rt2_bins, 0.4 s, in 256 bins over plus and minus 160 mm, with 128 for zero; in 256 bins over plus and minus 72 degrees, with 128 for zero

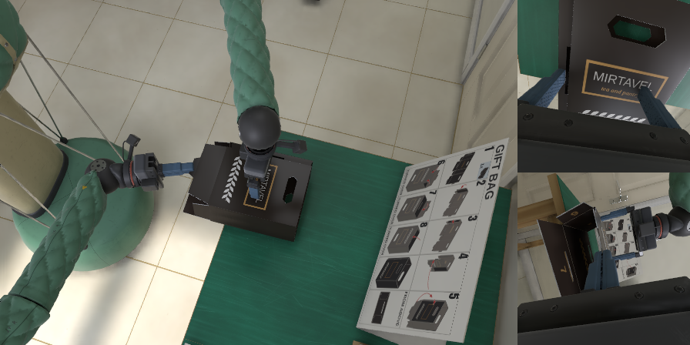R 606 -47 877, 93 36 0, 0 0 100, 1. L 782 -16 887, 0 -2 -100, 0 -100 2, 110. Base. Camera 946 -470 1969, -14 38 -91, 96 27 -4

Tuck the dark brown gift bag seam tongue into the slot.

0 128 125 128 128 128 128 255 128 126 126 128 128 128 0 128 128 128
